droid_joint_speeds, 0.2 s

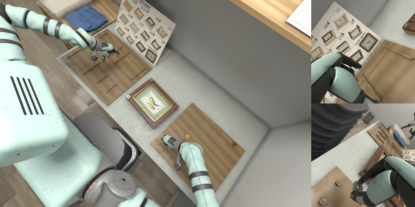R joints 39 94 -55 127 128 -51 -50, 321 -264 90, -1 0 -100, 2 100 0, 9, tips 13 24 104, 13 54 105, 5 37 54. L joints 80 94 -86 130 69 -54 76, 449 287 160, 0 0 -100, -98 18 0, 60, tips 13 10 103, 13 -89 104, 5 -36 62. Torso joints 249. Base. Camera 183 -228 871, 31 18 -93, 68 -73 8

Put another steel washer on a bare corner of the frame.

[0.49, -0.65, -0.21, 0.05, -0.78, -0.12, 1.13, 1.00, 0.000, 0.000, 0.000, 0.000, 0.000, 0.000, 0.000, 0.000, 0.000, -0.01, 0.00, 0.00, 0.01, -0.02, 0.00, 0.01, 0.25, 0.000, 0.000, 0.000, 0.000, 0.000, 0.000, 0.000, 0.000, 0.000, 0.003, 0.000, 0.000, 0.00]
